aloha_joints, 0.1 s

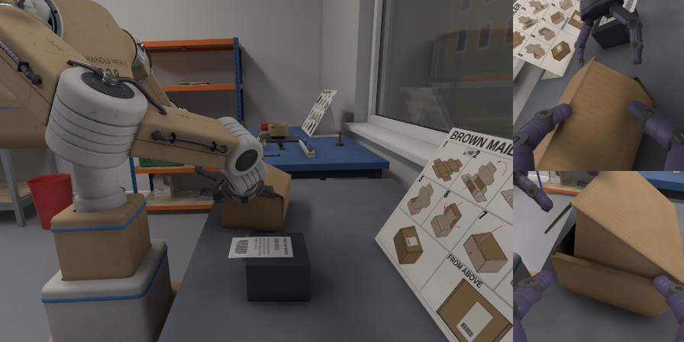R joints 53 36 -77 83 -41 21 122, 382 -65 98, -3 85 -52, 100 6 4, 105, tips 0 -56 146, 0 66 145. L joints 16 42 -65 130 1 -41 85, 329 47 148, 57 -66 -48, -78 -28 -56, 58, tips 0 39 146, 0 -36 146. Torso joints 529. Base. Camera 398 -804 364, 3 97 -26, 100 -3 -3
[0.274, 0.725, -1.140, 2.265, 0.022, -0.711, 1.487, 0.46, 0.000, 0.039, 0.146, 0.000, -0.036, 0.146, 0.927, 0.637, -1.345, 1.445, -0.712, 0.366, 2.131, 0.84, 0.000, -0.056, 0.146, 0.000, 0.066, 0.145, 0.529, 0.000, 0.000, 0.000]

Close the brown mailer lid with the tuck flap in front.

[0.295, 0.721, -1.141, 2.254, -0.010, -0.712, 1.523, 0.52, 0.000, 0.038, 0.146, 0.000, -0.043, 0.148, 0.934, 0.618, -1.358, 1.416, -0.740, 0.383, 2.145, 0.70, 0.000, -0.056, 0.146, 0.000, 0.037, 0.148, 0.529, 0.000, 0.000, 0.000]
